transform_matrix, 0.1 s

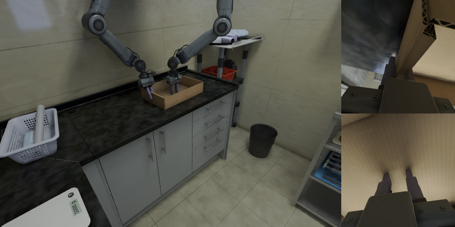R 130 23 815, 0 0 -100, 64 -77 0, 33. L -13 161 848, -39 -31 -87, 71 -70 -7, 14. Base. Camera -1046 -55 1338, 86 8 -51, 6 -100 -6
right matrix: 0.767 0.642 -0.002 0.130 0.642 -0.767 0.001 0.023 -0.001 -0.002 -1.000 0.815; gripper: 0.033
left matrix: 0.582 0.714 -0.389 -0.013 0.644 -0.697 -0.314 0.161 -0.496 -0.068 -0.866 0.848; gripper: 0.014
base: 0.000 0.000 0.000

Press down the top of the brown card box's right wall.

right matrix: 0.766 0.643 -0.002 0.130 0.643 -0.766 -0.002 0.021 -0.003 0.001 -1.000 0.807
left matrix: 0.576 0.713 -0.400 -0.014 0.651 -0.696 -0.303 0.161 -0.494 -0.086 -0.865 0.842; gripper: 0.012
